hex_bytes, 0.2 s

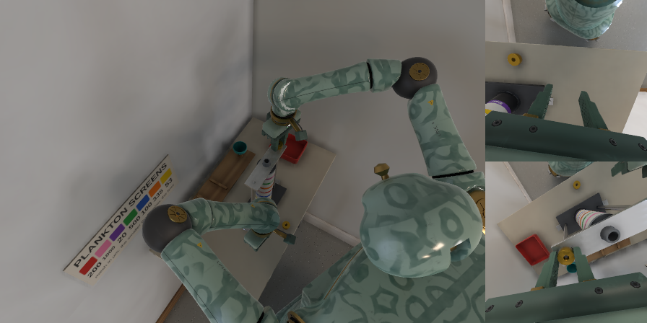R 100 760 565, 0 100 0, -73 0 -69, 27. L 46 954 328, 1 100 2, -66 2 -75, 46. Base. Camera 1051, -1 83 55, 100 1 0

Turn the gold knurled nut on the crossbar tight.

8008018008137F7D4ED0080080080080080080093F800800800
